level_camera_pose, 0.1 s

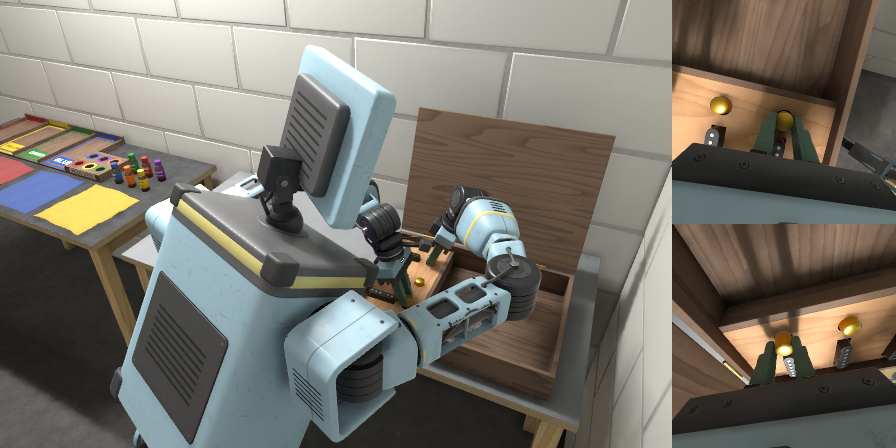R 233 808 1021, -31 94 17, -47 1 -88, 22. L 141 805 867, 30 94 -15, -46 0 -89, 22. Base. Camera 891, -2 56 83, 100 3 0
R558702505469594517453501412022 L535701467530594485454500411022 B500500500

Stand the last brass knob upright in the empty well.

R558703505469594517454501411001 L535702467530594485454500411000
